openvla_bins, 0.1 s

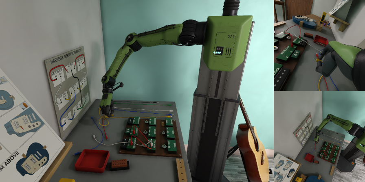R -151 150 1025, 20 95 23, -28 28 -92, 0, tips 17 35 106, 19 55 108, 7 45 62, -10 43 56. Base. Camera 1412, -2 -92 -38

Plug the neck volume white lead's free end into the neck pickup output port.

130 122 133 131 122 120 2 128 128 128 128 128 128 128 128 128 128 128 128 128 128 128
